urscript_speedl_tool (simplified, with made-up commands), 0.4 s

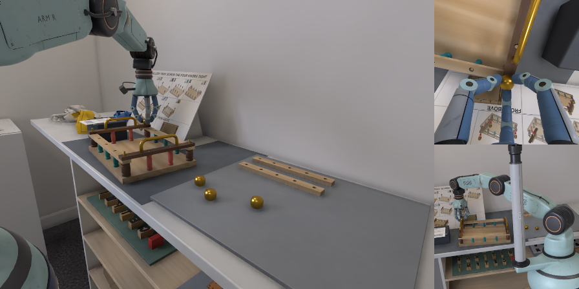R -260 193 918, 0 100 1, -40 -1 92, 20, tips 0 -18 146, 16 9 146, -15 9 146. Base. Camera 284, 1 30 96, 100 -3 0

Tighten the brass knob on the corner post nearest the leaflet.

speedl(in_tool([0.001, 0.001, 0.001, 0.00, 0.00, 1.95]), a=5)
rq_move(245)
set_thumb([0.000, 0.000, 0.000])
set_index([0.000, 0.000, 0.000])
set_middle([0.000, 0.000, 0.000])
set_base([0.000, 0.000, 0.000])
